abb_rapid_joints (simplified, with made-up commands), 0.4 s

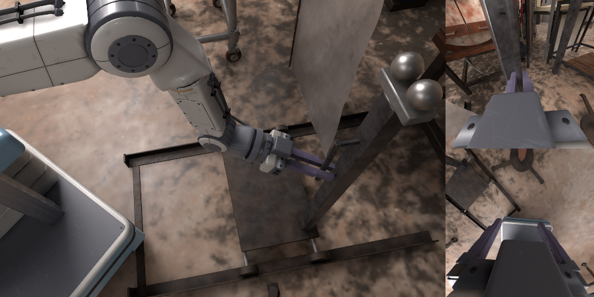R joints -42 31 104 0 45 42, 600 106 764, 0 0 -100, 0 -100 0, 80. L joints 50 81 89 -32 -64 6, 763 588 591, 90 33 -29, 35 -94 0, 12. Torso joints 526. Camera 755 274 1186, -30 35 -88, 82 57 -5
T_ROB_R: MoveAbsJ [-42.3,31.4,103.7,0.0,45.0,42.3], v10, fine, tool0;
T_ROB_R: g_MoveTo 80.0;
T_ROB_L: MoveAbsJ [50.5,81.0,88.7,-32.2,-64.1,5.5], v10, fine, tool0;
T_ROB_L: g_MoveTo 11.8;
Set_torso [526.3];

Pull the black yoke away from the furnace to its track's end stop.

T_ROB_R: MoveAbsJ [-42.3,31.3,103.8,0.0,44.9,42.2], v10, fine, tool0;
T_ROB_L: MoveAbsJ [52.3,78.6,111.5,-31.0,-81.6,-5.7], v300, fine, tool0;
T_ROB_L: g_MoveTo 0.0;
